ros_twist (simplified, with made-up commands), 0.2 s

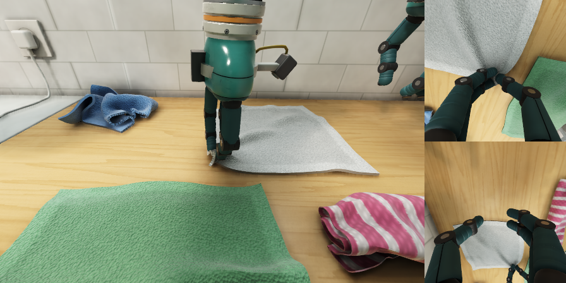R 492 -304 986, 0 -1 -100, -100 1 0, 40, tips 0 -29 145, 12 28 146, -12 28 147. L 423 -13 907, 6 5 -100, -98 -17 -6, 0, tips 0 9 146, 12 -4 148, -12 -8 147. Base. Head 0 33. Camera 197 0 1063, 84 0 -54, 0 -100 0

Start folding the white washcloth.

right_twist: {linear: {x: 0.002, y: 0.005, z: -0.001}, angular: {x: 0.00, y: 0.00, z: 0.00}}
right_gripper: {position: 0.040}
right_thumb: {thumb_x: 0.000, thumb_y: 0.000, thumb_z: 0.000}
right_index: {index_x: 0.000, index_y: 0.000, index_z: 0.000}
right_middle: {middle_x: 0.000, middle_y: 0.000, middle_z: 0.000}
left_twist: {linear: {x: 0.000, y: 0.000, z: 0.000}, angular: {x: 0.00, y: 0.00, z: 0.00}}
left_gripper: {position: 0.000}
left_thumb: {thumb_x: 0.000, thumb_y: 0.007, thumb_z: 0.001}
left_index: {index_x: 0.000, index_y: -0.008, index_z: 0.002}
left_middle: {middle_x: 0.000, middle_y: -0.007, middle_z: 0.000}
cmd_vel: {linear: {x: 0.000, y: 0.000}, angular: {z: 0.00}}
head: {pan: 0.00, tilt: 0.00}
